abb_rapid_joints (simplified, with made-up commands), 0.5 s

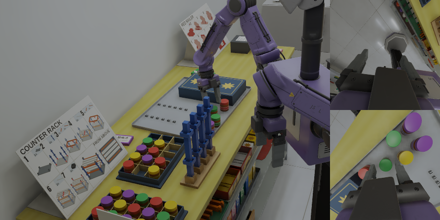R joints 168 22 -52 125 16 -52 -149, 251 -476 83, -7 25 -97, 96 29 0, 55. L joints 169 71 52 120 6 -145 105, 332 302 347, 0 0 -100, -1 -100 0, 94. Torso joints 740. Base. Camera 739 1169 1035, -14 -86 -49, -97 21 -11
T_ROB_R: MoveAbsJ [168.0,21.9,-52.2,124.7,15.7,-52.4,-149.3], v10, fine, tool0;
T_ROB_R: g_MoveTo 55.5;
T_ROB_L: MoveAbsJ [168.7,71.0,51.6,119.7,6.4,-145.3,105.4], v10, fine, tool0;
T_ROB_L: g_MoveTo 94.0;
Set_torso [740.0];
Set_base [0.0,0.0,0.0];

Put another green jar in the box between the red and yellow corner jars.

T_ROB_R: MoveAbsJ [164.5,26.1,-50.8,124.1,13.7,-46.6,-150.4], v60, fine, tool0;
